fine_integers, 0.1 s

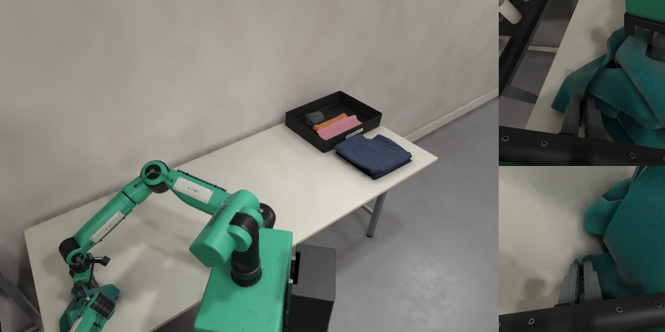R 674 -74 866, -1 1 -100, -39 92 1, 7. L 651 63 888, 70 -6 -71, -51 -74 -44, 8. Base. Camera -79 491 2039, 17 -74 -65, -98 -20 -3
67408,-7407,86593,6295,-30682,-114,669,65114,6286,88775,-25169,10080,-10742,807,0,0,0

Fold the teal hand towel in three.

67246,-7150,86393,6427,-30644,-114,369,65044,6152,88677,-25172,10082,-10742,507,-1,1,0
